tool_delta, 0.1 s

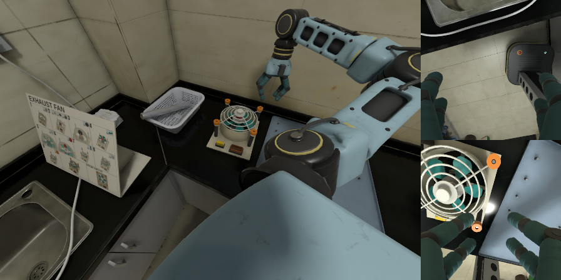R 235 332 495, -1 99 -13, 99 0 -10, 39, tips 18 -28 131, 19 28 131, -19 28 131, -19 -28 131. L -396 269 -247, 0 100 0, 67 0 74, 112, tips 19 66 131, 19 -66 131, -19 -66 131, -19 66 131. Base. Head -48 51. Camera 565, 0 78 62, 100 0 0

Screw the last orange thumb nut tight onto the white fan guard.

R443494495500498500501t500501500i500500500m500500500r500500500 L500500500500500500500 B500500500
